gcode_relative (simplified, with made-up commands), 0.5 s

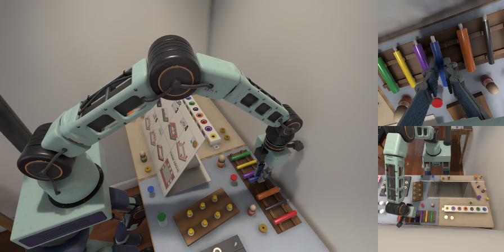R 617 -123 62, 1 0 -100, -6 -100 0, 13. Base. Camera 226 -401 714, 26 67 -70, 93 -37 0

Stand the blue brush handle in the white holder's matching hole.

G91 G1 X-23.4 Y96.4 Z15.5 A-0.1 B0.0 C-32.4 S7.2
